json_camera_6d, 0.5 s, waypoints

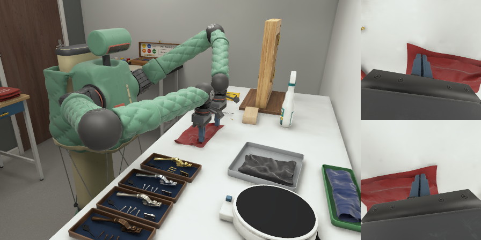R 93 82 1184, 0 92 38, -42 35 -84, 2. L 184 16 1344, -1 92 39, -48 33 -81, 2. Base. Camera 558, 0 -92 -39
{"right": {"position": [0.093, 0.082, 1.184], "rotation": [0.908, 0.164, -0.386, -0.419, 0.346, -0.839], "gripper": 0.002}, "left": {"position": [0.184, 0.016, 1.344], "rotation": [0.876, 0.193, -0.442, -0.483, 0.334, -0.810], "gripper": 0.002}, "base": [0.000, 0.000, 0.000]}

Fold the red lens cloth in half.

{"right": {"position": [0.093, 0.087, 1.187], "rotation": [0.973, 0.096, -0.211, -0.232, 0.374, -0.898], "gripper": 0.002}, "left": {"position": [0.182, 0.022, 1.346], "rotation": [0.761, 0.252, -0.598, -0.649, 0.293, -0.702], "gripper": 0.006}, "base": [0.000, 0.000, 0.000]}
